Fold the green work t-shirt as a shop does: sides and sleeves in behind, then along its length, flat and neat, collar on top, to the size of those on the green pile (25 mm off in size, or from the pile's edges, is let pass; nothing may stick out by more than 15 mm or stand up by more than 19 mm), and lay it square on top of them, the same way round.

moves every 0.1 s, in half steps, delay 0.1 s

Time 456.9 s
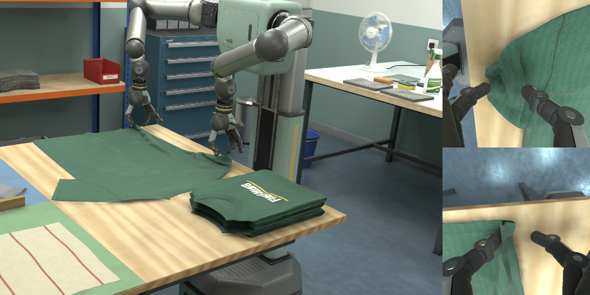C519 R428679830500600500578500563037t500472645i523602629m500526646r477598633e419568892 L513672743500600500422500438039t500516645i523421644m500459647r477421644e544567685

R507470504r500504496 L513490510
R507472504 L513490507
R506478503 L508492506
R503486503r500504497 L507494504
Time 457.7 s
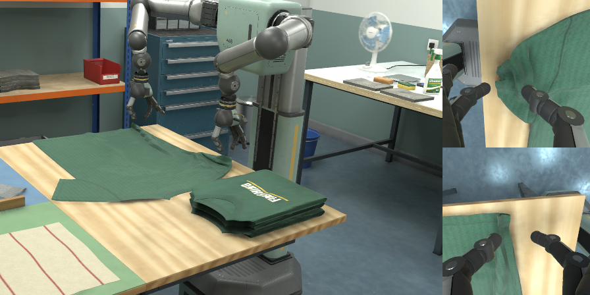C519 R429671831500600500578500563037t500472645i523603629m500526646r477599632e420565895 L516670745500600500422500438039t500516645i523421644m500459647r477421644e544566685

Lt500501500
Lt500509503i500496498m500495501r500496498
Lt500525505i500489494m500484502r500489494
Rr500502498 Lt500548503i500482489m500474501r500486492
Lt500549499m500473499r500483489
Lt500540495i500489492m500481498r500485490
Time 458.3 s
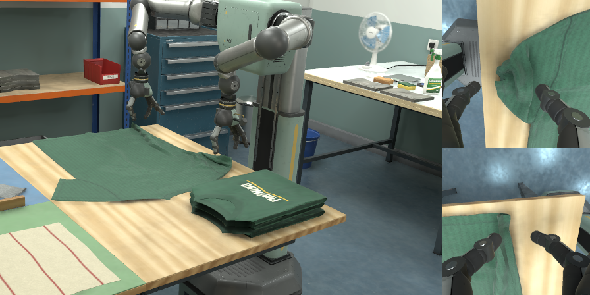C519 R429671831500600500578500563037t500472645i523603629m500526646r477598633e420565895 L516670745500600500422500438086t500544651i523408637m500440649r477410638e544566685

Rr500505496 Lt500524494i500492494
Lt500513496
Li500496497r500498498
Rt500498500m500502500 Lt500501499m500501500
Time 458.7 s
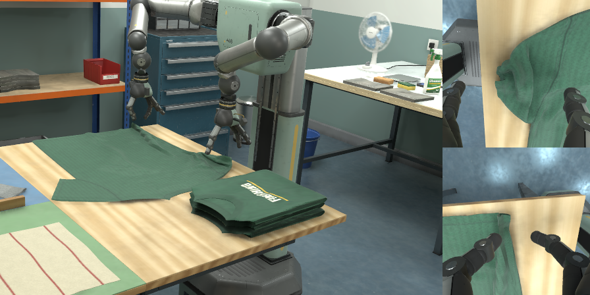C519 R429671831500600500578500563037t500472645i523603629m500526646r477600631e420565895 L516670745500600500422500438126t500575646i523398630m500426647r477398630e544566685

R500498497t500495500m500505500r500502498 Lt500495500m500505500
R496498493t500491500m500509500 L504500501t500491500m500508500
R489500486t500489500m500511500 Lt500490499m500510499
R485500482t500488500m500512500r500502498e490494476 L507502501t500490499m500511499
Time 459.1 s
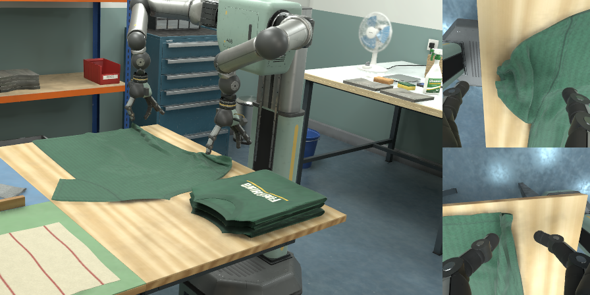C519 R428672830500600500578500563047t500467645i523603629m500532646r477601631e420565895 L516670745500600500422500438119t500569646i523397629m500433647r477398629e544566685

R485500482t500488500m500511500r500503497e489494475 L507502501t500492499m500511499
R485500482e490496476 L507502501t500493500m500511500
R485502482500500503500 L508502503t500494500m500511501
R486504483 L510502501t500494500m500511501
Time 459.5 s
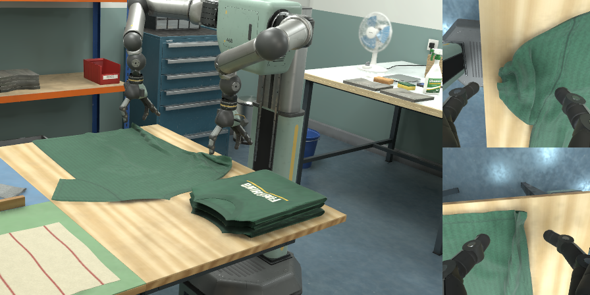C519 R424672826500600500578500563071t500455645i523603629m500544647r477601631e418564890 L517670746500600500422500438096t500560645i523397629m500446646r477398629e544566685

R489504486 Lt500493499m500512500
R492504489500502500500 L506500500t500492500m500511500
R493506490 L507500501t500492500m500511500
R494510491 L508502503t500491500m500511500
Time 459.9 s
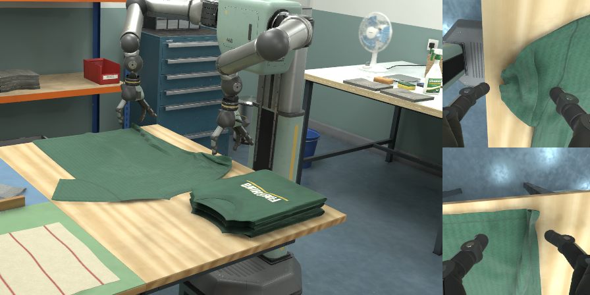C519 R421673823499600500578500562073t500454645i523603629m500544646r477601631e417564886 L518671746500600500422500438076t500552645i523397629m500459647r477398629e544567685

R494514491 L507502501499500499500t500491500m500512500
R494516494 L507502501t500491500m500510500
R496518496 L507500501t500491500m500505500
R499518496 L507500501t500491500m500504500
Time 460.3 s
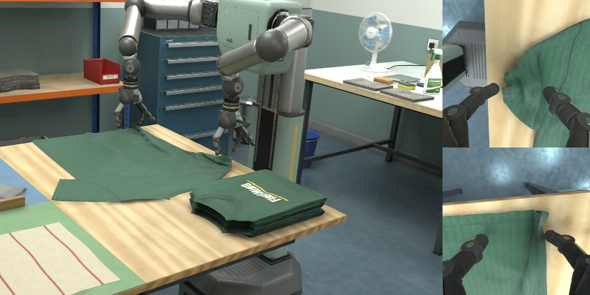C519 R419677821499600500578500562073t500454645i523603629m500544646r477601631e416566884 L519671746500600500422500438054t500543645i523397629m500471647r477398629e544567685

R501514496 Lt500489500
R501510499 L504500501t500488500
Lt500496499i500501501m500507498r500501501
R501500501 Lt500488497i500504503m500520494r500504503
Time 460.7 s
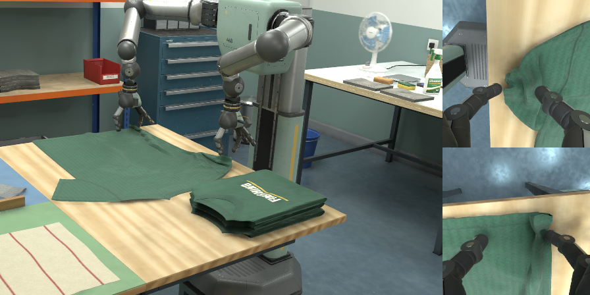C519 R419680820499600500578500562073t500454645i523603629m500544646r477601631e415568882 L520672746500600500422500438040t500532645i523397629m500474647r477398629e544567685

Lt500498500i500500499m500499500r500499500
Lt500497500i500499499r500499499
hold
hold
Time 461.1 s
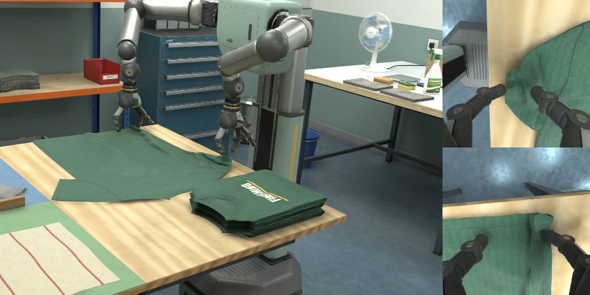C519 R419680820499600500578500562073t500454645i523603629m500544646r477601631e415568882 L520672746500600500422500438033t500528645i523398629m500477646r477398629e544568685

R503500500
R503502500
R501504501
R500504500
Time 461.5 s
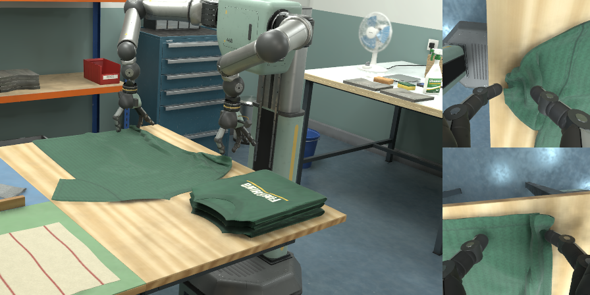C519 R419681820499600500578500562073t500454645i523603629m500544646r477601631e415568882 L520672746500600500422500438036t500527645i523397629m500474647r477398629e544568685

R503504500
R503504500
R501504501
R501504501
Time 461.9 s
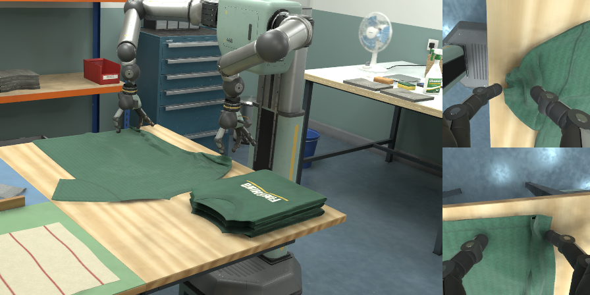C519 R419682820499600500578501562073t500454645i523603629m500545646r477601631e415569881 L520671746500600500422500438036t500527645i523397629m500474647r477398629e544568685

Rt500499500
Rm500501500
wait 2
R504504501t500496500m500503501
R506504503t500491500m500507501
R508504506t500486499m500512500
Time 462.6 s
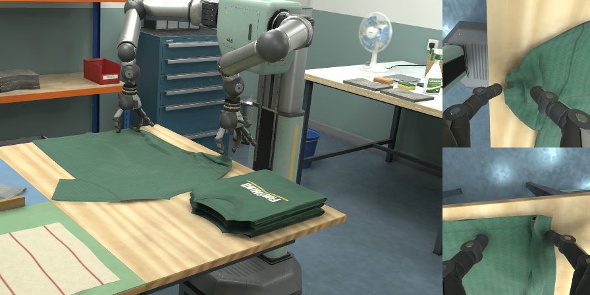C519 R419682820499600500579501562074t500454645i523603629m500545646r477601631e415569881 L520672746500600500422500438036t500527645i523397629m500474647r477398629e544568685

R507504507t500482499m500516500
R508504509t500480498m500520499
R510502507t500479497m500522498
R510502507t500481496m500521496
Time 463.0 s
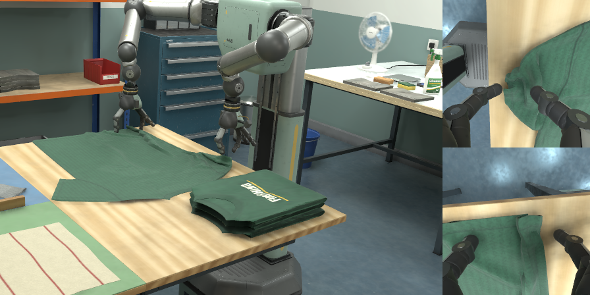C519 R420682821499600500578501562104t500438644i523603629m500560647r477601631e416569882 L520672746500600500422500438036t500527645i523397629m500474647r477398629e544568685

R507502507t500487497m500509499
R506502506t500492499m500499501
R507502504t500499501m500494502
R507502504t500503503
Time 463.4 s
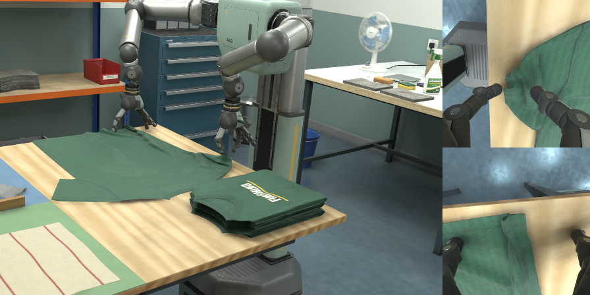C519 R421683822499600500578501562126t500421641i523603629m500576645r477601631e416569883 L520671746500600500422500438036t500527645i523397629m500474647r477398629e544568685

R507502504t500506503m500496501
R508504506t500508503m500496501
R508504506t500508504m500496502
R510504507t500509504
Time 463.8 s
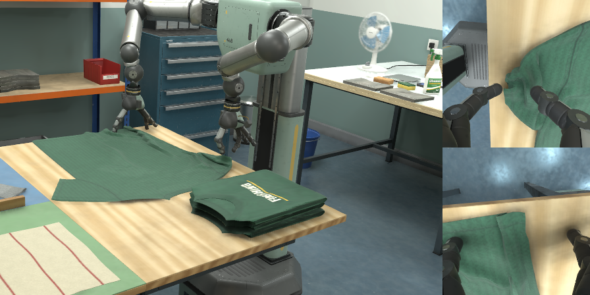C519 R422683823499600500578501562126t500421643i523603629m500572646r477601631e416569884 L520671746500600500422500438036t500527645i523397629m500474647r477398629e544568685

R510504507
R511506509500500500500t500509503m500498501
R510506510
R510506510t500508502
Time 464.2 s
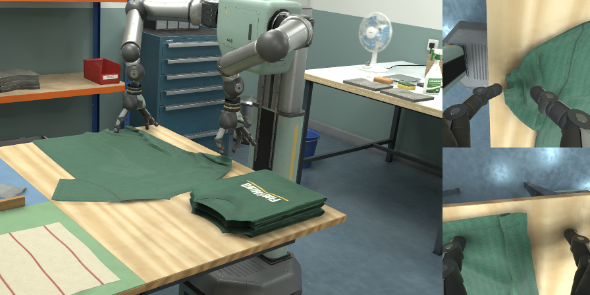C519 R423682823499600499578501562126t500425645i523603629m500570647r477601631e416569885 L520672746500600500422500438036t500527645i523397629m500474647r477398629e544568685

R507504507m500501500
Rt500506502
Rt500505502
Rm500501500
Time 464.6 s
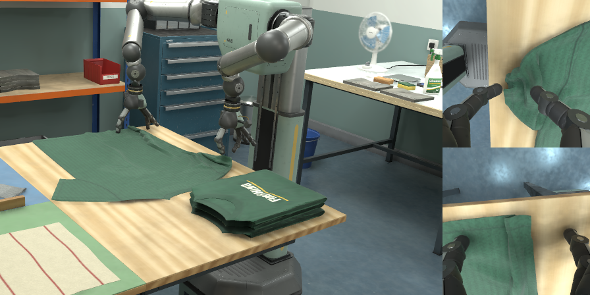C519 R423682824498600499578502562123t500429645i523603629m500570647r477601631e417569885 L520672746500600500422500438036t500527645i523397629m500474647r477398629e544568685

Rt500504501m500501499
Rt500503501m500501499
Rt500503500m500499499r500502498
R504502504t500506500m500495500
R503498503t500509500m500492500
R501492501503500497500t500512500m500489500
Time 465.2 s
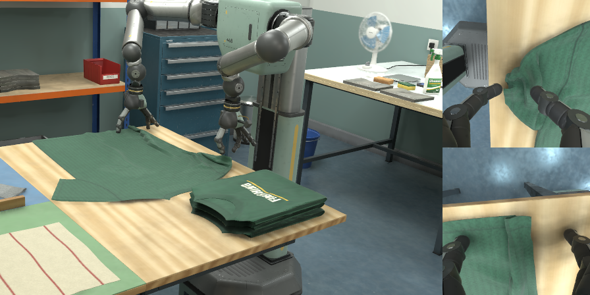C519 R424682824498600499578502562120t500430645i523603629m500568646r477600631e417569886 L520672746500600500422500438036t500527645i523397629m500474647r477398629e544568685

R500486500t500511500m500489500
R499480496t500508500m500489500
R499480496501500499500t500505500m500489500
R499484496t500505500m500488500
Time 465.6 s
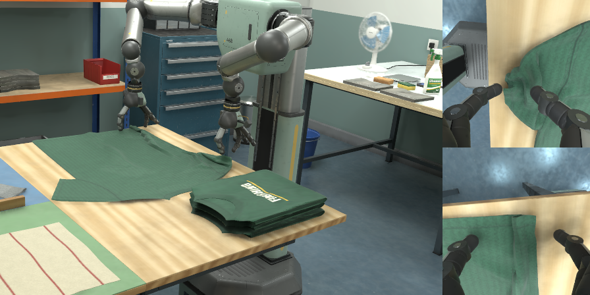C519 R423679824500600500578500562095t500442645i523603629m500554647r477600632e417568886 L520671746500600500422500438036t500527645i523397629m500474647r477398629e544568685

R497488494t500506500m500488500
R497492494500500497500t500508500m500495500
R496496496t500509500m500495500
R494498494t500509500
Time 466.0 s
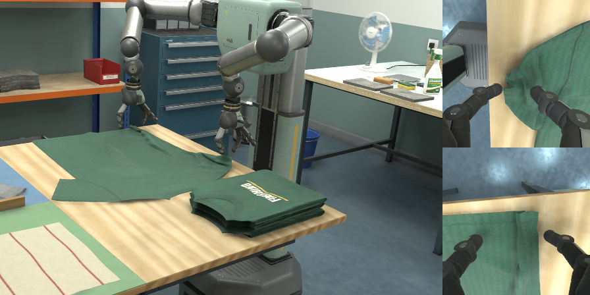C519 R422677823501600501578499562078t500448645i523603629m500543647r477600632e416567885 L520671746500600500422500438036t500527645i523397629m500474647r477398629e544567685

R496498493t500502500m500499500
R494500491t500502500i500498502m500490499r500502498
R494500491t500499499i500500501m500499500r500503497
R494498491t500503499
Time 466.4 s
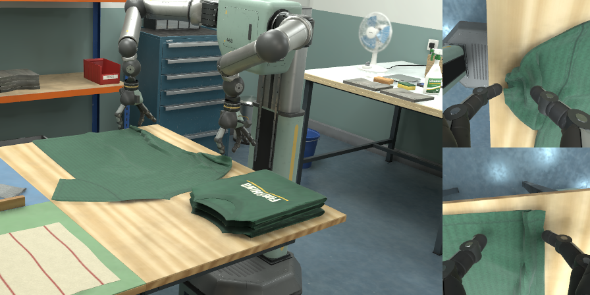C519 R420678821501600501578498562068t500452645i523602629m500538646r477600632e416567883 L520671746500600500422500438036t500527645i523397629m500474647r477398629e544568685

R496498493t500504500r500503497
R497498494t500504500
R499500496t500504500m500493499r500502498
R499500499t500502500m500501500r500504496
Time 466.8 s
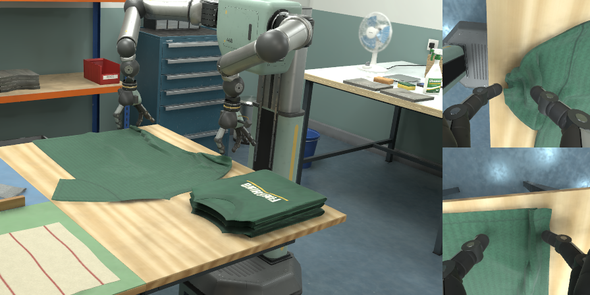C519 R419677819501600501578499562067t500456645i523601630m500540646r477599632e415567882 L520671746500600500422500438036t500527645i523397629m500474647r477398629e544568685

R500504500500500503500i500502498r500504496
R501508499r500504496
R503510500
R501510501
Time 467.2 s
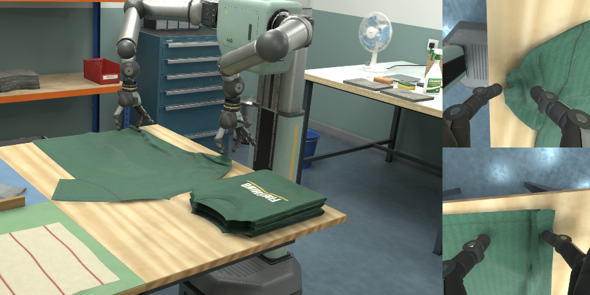C519 R419679819500600501578499562066t500457645i523601631m500540646r477598633e415568881 L520671746500600500422500438036t500527645i523397629m500474647r477398629e544568685

R503510500
R503506500r500504496
R501502501
R501500501499500501500
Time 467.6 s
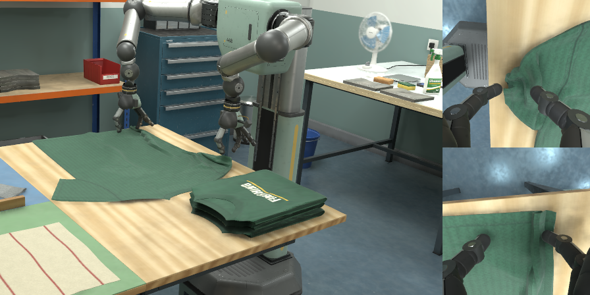C519 R419681819500600501578499562066t500457645i523601631m500541646r477598633e415569880 L520671746500600500422500438036t500527645i523397629m500474647r477398629e544568685

hold
Rr500504496
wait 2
R501502499
R503504500r500504496
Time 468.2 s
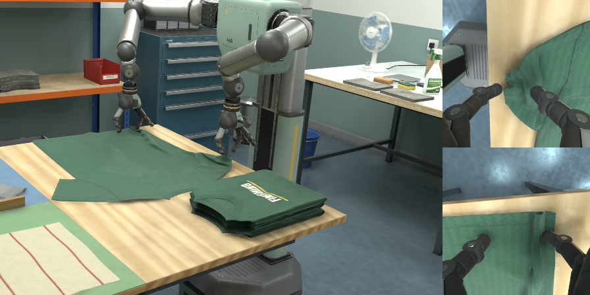C519 R419681819500600500578500562066t500457645i523601631m500541646r477598633e415569881 L520672746500600500422500438036t500527645i523397629m500474647r477398629e544568685

R501506501
R501504501
R501504501
Rr500504496
Rt500501500m500500501
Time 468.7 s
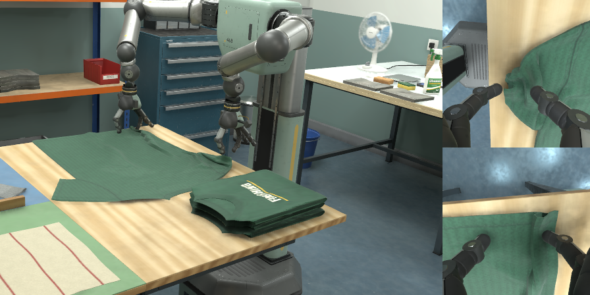C519 R419682819500600500578500562067t500457645i523601631m500541646r477597634e415569880 L520672746500600500422500438036t500527645i523397629m500474647r477398629e544568685

R501506501
hold
R501504501
Rr500504497
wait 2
R503504503t500497500m500502501r500504496
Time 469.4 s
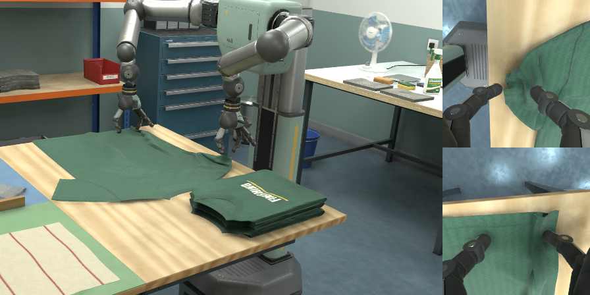C519 R419682819500600500578500562067t500457645i523601631m500542646r477599633e415569880 L520672746500600500422500438036t500527645i523397629m500474647r477398629e544568685

R504504504t500493500m500507501
R507504504t500488500m500512501r500504497
R508504506t500483499m500518500
R508504509t500480498m500523499
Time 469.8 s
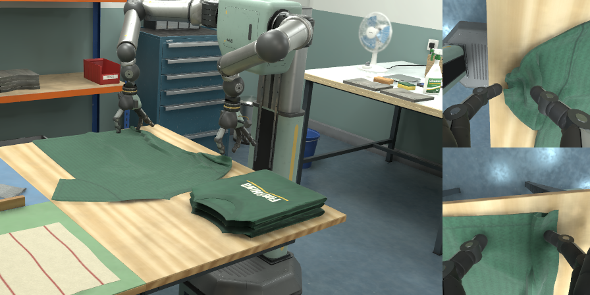C519 R419682819500600500578500562076t500451645i523601631m500545647r477600631e415569881 L520672746500600500422500438036t500527645i523397629m500474647r477398629e544568685

R508506509t500478498m500525498r500501499
R510504507t500477496m500525496
R510504507t500482496m500523495
R508502506t500487497m500513497
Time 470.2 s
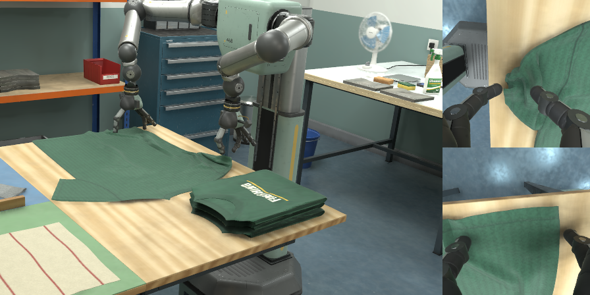C519 R421682820500600500578500562126t500428643i523601631m500572645r477603629e415570881 L520672746500600500422500438036t500527645i523397629m500474647r477398629e544568685

R507502504t500495500m500498502
R506502506t500500502m500491504
R506502506t500504503
R507504504t500507503
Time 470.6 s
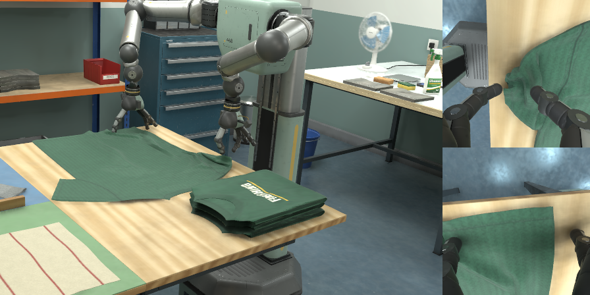C519 R422683821499600500578501562126t500420642i523601631m500575645r477602629e416570883 L520671746500600500422500438036t500527645i523397629m500474647r477398629e544567685

R508504506t500508503m500496501
R510504507t500509504m500495501
R510504507t500509504
R510506507t500509504
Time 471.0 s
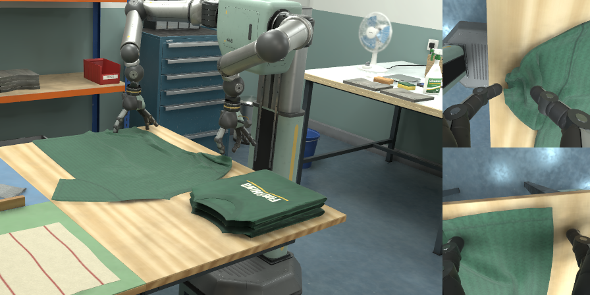C519 R422683822499600500578501562126t500423643i523601631m500572646r477602629e416570883 L520672746500600500422500438036t500527645i523397629m500474647r477398629e544568685

R510506507t500510504m500497501
R511506509m500498501
R511506509t500510503
R510506510t500509503m500500501
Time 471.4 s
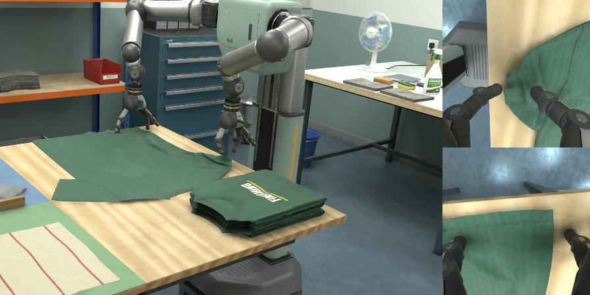C519 R423682823499600499578501562126t500425645i523601630m500569647r477602629e416570884 L520672746500600500422500438036t500527645i523397629m500474647r477398629e544568685

R510506510t500509503
R510506510m500501500
Rm500501500
hold
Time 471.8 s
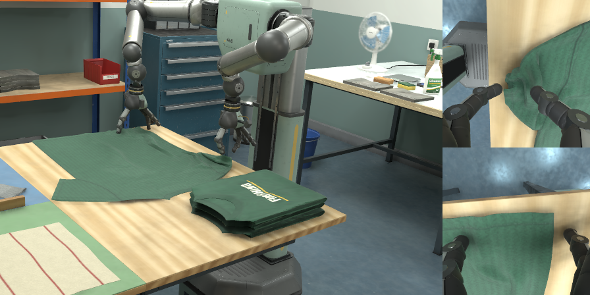C519 R424682823499600499578502562124t500428645i523601630m500569647r477602629e417570885 L520672746500600500422500438036t500527645i523397629m500474647r477398629e544568685

Rt500506502m500502499
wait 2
Rt500505502i500501499 Lt500501500
R506502506t500505500m500497500 Lt500497500m500503500
R506498506t500507500m500493500 Lt500495499i500502501m500509498r500501501
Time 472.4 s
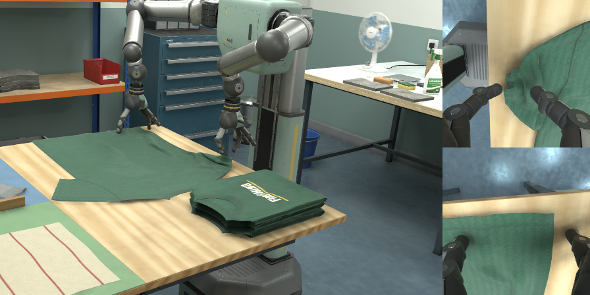C519 R425682823498600499578502562126t500428645i523601631m500571647r477602629e417570886 L520672746500600500422500438036t500528645i523397629m500474647r477398629e544568685

R504492507t500510500m500490500 Lt500500501i500501500m500501500r500499500
R503486506501500496500t500511500i500502498m500489500 Lt500499500i500499500m500502500
R504482504501498496500t500509500m500489500 L504500501t500500501m500498501
R504482504t500507500m500489500 Li500499500
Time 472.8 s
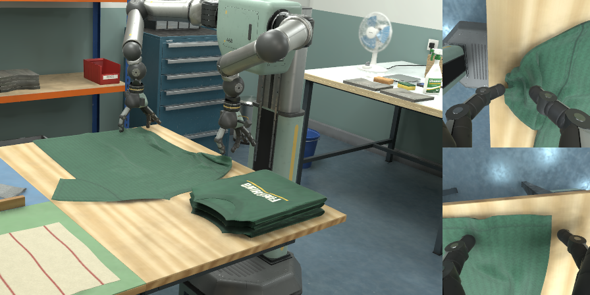C519 R425681825500600500578500562104t500438645i523600631m500559647r477602629e417570887 L520671746500600500422500438030t500526645i523398629m500478646r477397629e544568685

R503486503501500499500t500505500m500488500 Lt500499500
R503490503t500506500m500488500 L504500499
R501494504t500507499m500488500
R503496506t500508499m500488500 L504502501
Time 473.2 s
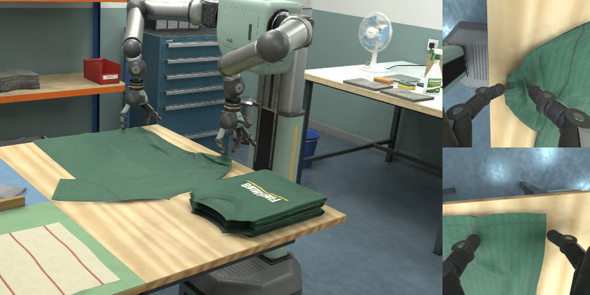C519 R425678825501600501578499563084t500444646i523600631m500546647r477602629e417568888 L520672746500600500422500438030t500525645i523397629m500478647r477397629e545568685

R504498504t500509499m500488500 L504502501
R504498504t500509500m500488500
R504498504t500509500m500488500 L506502500
R504500504t500509500m500488500
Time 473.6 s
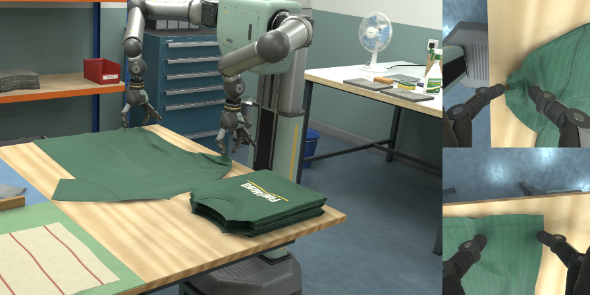C519 R426678827501600501578498563061t500453645i523600631m500532647r477602629e418568889 L521672746500600500422500438030t500525645i523398629m500478647r477397629e545568685

R504500504t500509500m500495500 L504502501
R506498506t500510500m500495500 L503502500
R506498506t500511500m500497500 L503502500
R504498504t500512500 L506502500
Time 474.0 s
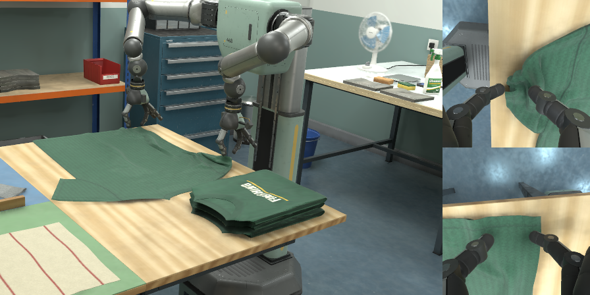C519 R426678827501600501578499563043t500463645i523600631m500524647r477602629e418568890 L521673746500600500422500438030t500525645i523398629m500478647r477397629e545569685

R506500503t500512500 L506504500
R507500504t500503499i500502498m500494498 L503504500501500501500
R506498506t500501500m500499500 L503504500
R504498504t500502500m500501500
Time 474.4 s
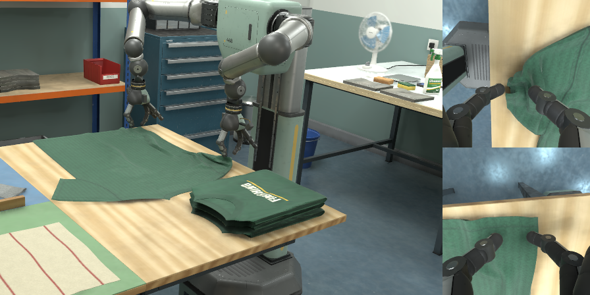C519 R427678828501600501578499563029t500473645i523600632m500520646r477602629e418569890 L521674746500600500422500438030t500525645i523398629m500478647r477397629e546569685

R504498504t500503500m500498500 L503502500
R504500504t500509498i500501499m500489496r500496503 L503504500
R504500504t500502500i500503497m500501500r500500499 L504504501
Rt500501500i500504496r500501499 L504504501
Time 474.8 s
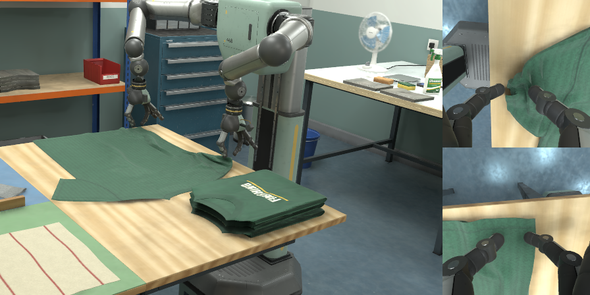C519 R428678829501600501578499563020t500477644i523599633m500515645r477600631e419569891 L522675746500600500422500438030t500525645i523398629m500478647r477397629e547570685

R504498501t500499501i500504496 L503506500
R506498503 L503506500
L504508501
R503500503 L504508501
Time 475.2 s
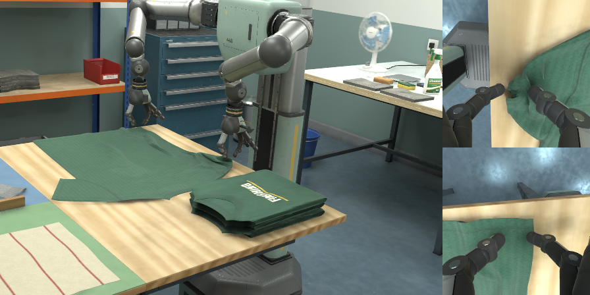C519 R428678830501600501578499563027t500477645i523599633m500521646r477603629e419569892 L522676746500600500422500438030t500525645i523398629m500478647r477397629e547571685

R503502503 L501510501
R504504501 L501510501
R503506500 L503510500
R503506500 L503508500
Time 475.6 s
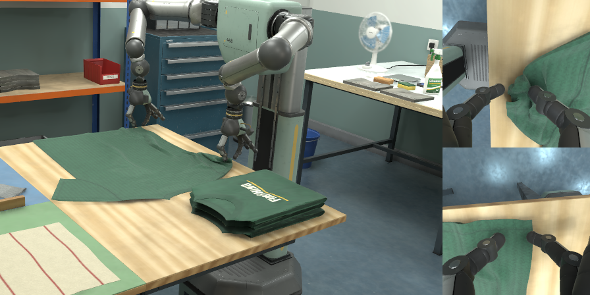C519 R428679830501600501578498563027t500477645i523598633m500521646r477603629e419569892 L522678746500600500422500438030t500525645i523398629m500478647r477397629e547573685

R503506500 L503506500
R503506503 L503504500
R503506503 L503504500
R503504500
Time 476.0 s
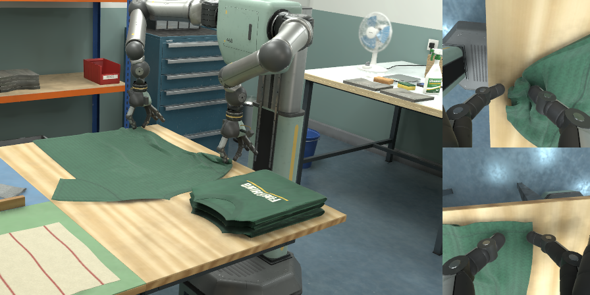C519 R429681830501600501578498563027t500477645i523598633m500521646r477603629e419570892 L522680746500600500422500438030t500525645i523398629m500478647r477397629e547574685

hold
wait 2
R501500501 L503500500
R501502501 L503502500
R503502500 L501504501
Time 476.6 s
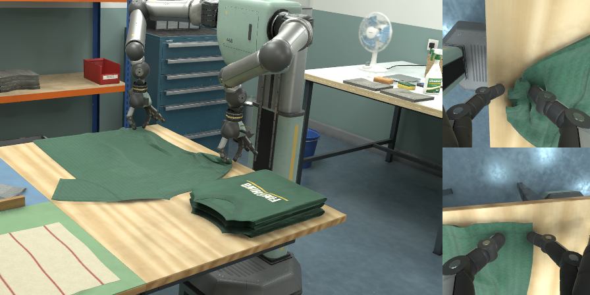C519 R429681830501600501578499563027t500477645i523598633m500521646r477603629e419570891 L522680746500600500422500438030t500525645i523398629m500478647r477397629e547575685

R503504500 L501504501
L503504500
L503504500
R501504501 L501504501
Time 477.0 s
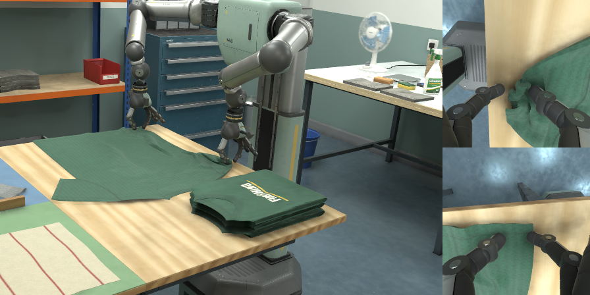C519 R429682830501600500578499563026t500477645i523598633m500521646r477603629e419570891 L522681746500600500422500438030t500525645i523398629m500478647r477397629e547575685

L501504501
hold
L503504500
Rm500501501
Rt500498501
